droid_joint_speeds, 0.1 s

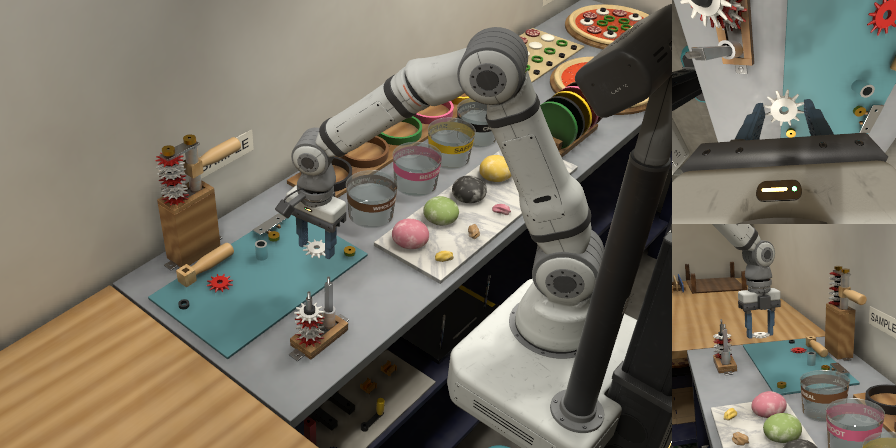R joints -25 21 112 0 47 -74, 493 197 128, 0 0 -100, 99 14 0, 54. Torso joints 524. Base. Camera -379 1094 1190, 53 -58 -63, -74 -68 0

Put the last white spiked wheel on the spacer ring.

[-0.48, -0.20, -0.04, -0.06, 0.26, 0.69, 0.56, 0.000, 0.000, 0.000, 0.00]
